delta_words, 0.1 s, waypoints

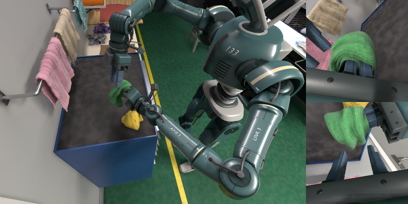R -130 438 442, -17 93 -34, 57 -19 -80, 41. L -108 500 461, -64 16 75, 36 93 11, 4. Base. Camera 1639, 3 79 62, 100 -4 0

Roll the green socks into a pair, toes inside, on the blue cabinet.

R up 2 away 7 tipaway 1 cw 7 tipright 3 open 40 L away 1 tipaway 0 close 1 B499499499
